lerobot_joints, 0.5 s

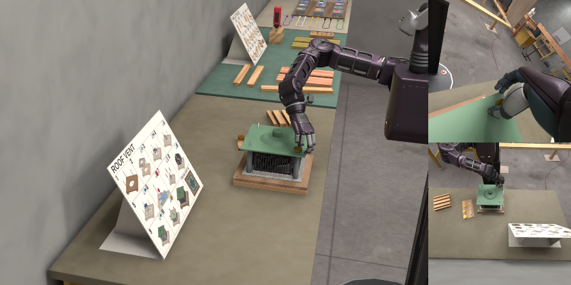R joints 102 9 -106 93 134 -53 -61, 377 133 151, 0 0 -100, -61 79 0, 34, tips 11 15 105, 20 61 105, 5 62 105, -8 34 55, -17 33 50. Torso joints 674. Base. Camera 264 1826 951, 22 -88 -43, -97 -25 2
{"j1.pos": 101.5, "j2.pos": 8.8, "j3.pos": -105.8, "j4.pos": 92.5, "j5.pos": 133.8, "j6.pos": -53.5, "j7.pos": -61.3, "grip.pos": 42, "thumb_x.pos": 11.0, "thumb_y.pos": 14.9, "thumb_z.pos": 104.6, "index_x.pos": 19.8, "index_y.pos": 61.4, "index_z.pos": 105.4, "middle_x.pos": 5.5, "middle_y.pos": 61.5, "middle_z.pos": 105.4, "ring_x.pos": -8.4, "ring_y.pos": 33.6, "ring_z.pos": 55.3, "little_x.pos": -17.4, "little_y.pos": 32.9, "little_z.pos": 49.8, "t1.pos": 673.9, "forward.pos": 0.0, "left.pos": 0.0, "turn_left.pos": 0.0}

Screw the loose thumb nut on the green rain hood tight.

{"j1.pos": 99.4, "j2.pos": 7.4, "j3.pos": -104.1, "j4.pos": 85.4, "j5.pos": 134.2, "j6.pos": -58.2, "j7.pos": -64.7, "grip.pos": 39, "thumb_x.pos": 13.0, "thumb_y.pos": 16.9, "thumb_z.pos": 104.6, "index_x.pos": 19.5, "index_y.pos": 61.8, "index_z.pos": 105.1, "middle_x.pos": 5.4, "middle_y.pos": 61.7, "middle_z.pos": 105.3, "ring_x.pos": -8.3, "ring_y.pos": 33.8, "ring_z.pos": 55.7, "little_x.pos": -17.1, "little_y.pos": 32.9, "little_z.pos": 49.9, "t1.pos": 673.9, "forward.pos": -0.2, "left.pos": 0.1, "turn_left.pos": 0.0}
